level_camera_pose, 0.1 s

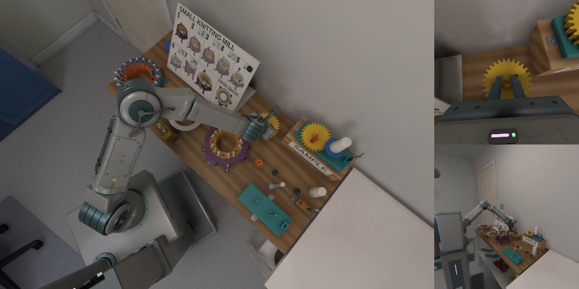R 190 852 324, 41 82 39, 68 0 -73, 22. Base. Camera 937, -2 96 27, 100 2 0
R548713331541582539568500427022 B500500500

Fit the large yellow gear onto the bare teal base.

R547706326547582531555500416000
